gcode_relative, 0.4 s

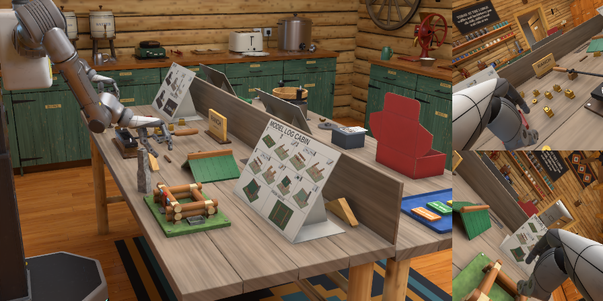R 421 -560 203, 33 -24 -91, 94 2 34, 20, tips 14 25 134, 16 77 135, 7 46 79, -11 43 71. L 435 437 160, 20 -23 -95, -94 22 -25, 20, tips 14 -25 134, 16 -76 135, 7 -47 80, -11 -43 71. Base. Camera 15 -2083 729, 36 87 -32, 92 -38 0

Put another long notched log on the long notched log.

T2 G91 G1 X-45.2 Y56.0 Z-54.3 A-6.2 B5.2 C11.7 S20.1
